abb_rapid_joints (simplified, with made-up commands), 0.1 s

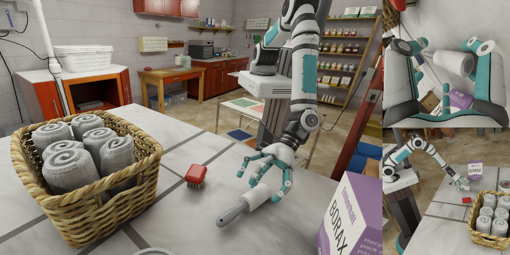R joints -82 54 97 -101 33 32, 290 638 56, 61 41 -68, -70 67 -22, 111, tips 0 -67 147, 57 -19 146, 36 50 147, -36 49 147, -62 -20 147. Torso joints 897. Camera 537 1072 467, -7 -90 -43, -100 7 2
MoveAbsJ [-81.7,53.8,97.3,-100.9,33.5,32.0], v10, fine, tool0;
g_MoveTo 110.7;
Set_thumb [0.0,-66.8,147.0];
Set_index [57.1,-18.7,146.4];
Set_middle [36.4,50.2,146.6];
Set_ring [-36.1,49.4,146.6];
Set_little [-62.1,-20.1,146.7];
Set_torso [896.9];

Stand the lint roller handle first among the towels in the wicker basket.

MoveAbsJ [-81.6,54.4,97.0,-101.3,33.5,32.5], v30, fine, tool0;
g_MoveTo 102.5;
Set_thumb [0.0,-62.8,147.0];
Set_index [52.1,-16.7,146.4];
Set_middle [33.4,46.2,146.6];
Set_ring [-33.1,45.4,146.6];
Set_little [-57.1,-19.1,146.7];
